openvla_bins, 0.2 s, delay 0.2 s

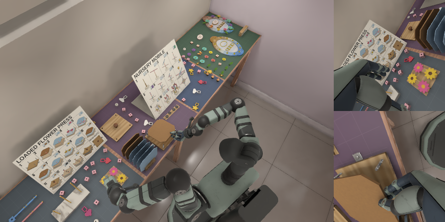R 33 148 1464, -94 -13 31, 15 66 73, 0, tips 12 33 104, 19 45 106, 4 45 105, -9 36 47. L -253 367 1097, -4 54 84, 62 67 -40, 81, tips 13 10 103, 18 -89 104, 3 -90 105, -11 -90 102. Base. Camera 1407, 4 -53 -84

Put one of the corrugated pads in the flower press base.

127 134 138 128 129 128 0 128 128 128 128 128 128 128 128 128 128 128 128 128 128 128 128 128 128 255 128 128 128 128 128 128 128 128 128 128 128 128 128 128 128
